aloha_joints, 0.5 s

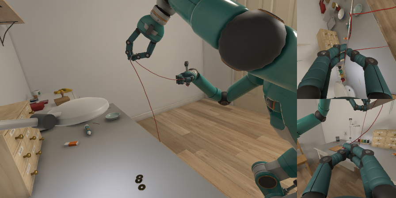R joints 61 41 4 116 109 -57 54, 508 -56 220, 15 99 8, 99 -15 0, 0, tips 0 3 143, 12 0 145, -12 -2 145. L joints 145 69 -66 91 -100 86 -115, 651 159 370, 72 -11 -68, -69 -22 -69, 0, tips 0 6 144, 12 -4 147, -12 -5 146. Torso joints 270. Camera 419 726 395, 31 -90 -30, -95 -29 -13
[2.531, 1.212, -1.145, 1.596, -1.740, 1.507, -2.008, 0.00, 0.000, 0.006, 0.144, 0.012, -0.004, 0.147, -0.012, -0.005, 0.146, 1.068, 0.708, 0.061, 2.025, 1.907, -0.994, 0.935, 0.00, 0.000, 0.003, 0.143, 0.012, 0.000, 0.145, -0.012, -0.002, 0.145, 0.270]

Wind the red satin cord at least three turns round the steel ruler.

[2.388, 1.271, -1.204, 1.741, -1.828, 1.353, -1.913, 0.00, 0.000, -0.022, 0.125, 0.012, 0.020, 0.132, -0.012, 0.020, 0.132, 1.411, 0.992, 0.042, 2.063, 1.904, -1.065, 1.382, 0.00, 0.000, 0.027, 0.125, 0.012, -0.022, 0.132, -0.012, -0.024, 0.131, 0.271]
